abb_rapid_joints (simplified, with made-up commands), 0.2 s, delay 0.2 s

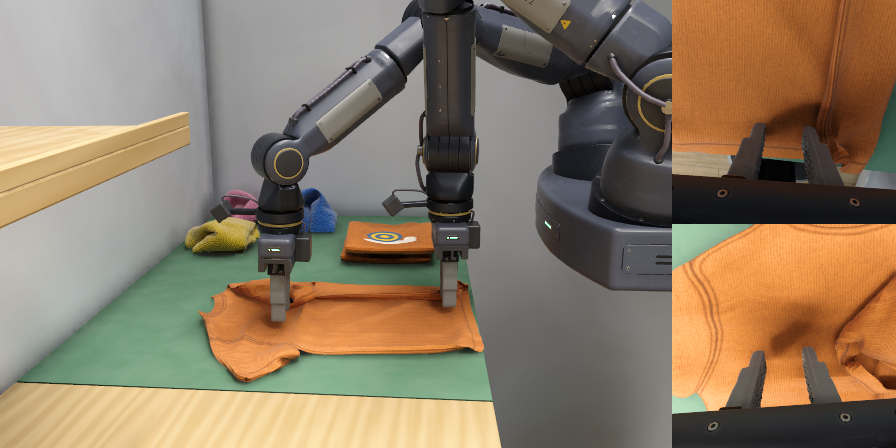R joints -36 89 -21 47 4 54 28, 567 112 811, 3 0 -100, 6 -100 0, 33. L joints -26 62 0 120 -70 18 100, 319 33 811, 0 -1 -100, 5 -100 1, 34. Torso joints 586. Base. Camera 355 1081 1192, 13 -96 -25, -99 -12 -2
T_ROB_R: MoveAbsJ [-35.8,88.8,-20.6,47.1,3.5,53.9,27.7], v10, fine, tool0;
T_ROB_R: g_MoveTo 33.4;
T_ROB_L: MoveAbsJ [-25.9,62.1,-0.4,120.4,-70.5,18.5,99.7], v10, fine, tool0;
T_ROB_L: g_MoveTo 33.8;
Set_torso [585.9];
Set_base [0.0,0.0,0.0];

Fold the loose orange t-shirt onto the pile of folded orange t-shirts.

T_ROB_R: MoveAbsJ [-36.7,84.8,-20.2,49.9,3.6,56.0,27.2], v150, fine, tool0;
T_ROB_L: MoveAbsJ [-20.8,55.6,-0.4,124.7,-69.6,19.4,93.4], v150, fine, tool0;
Set_base [0.0,0.1,0.0];
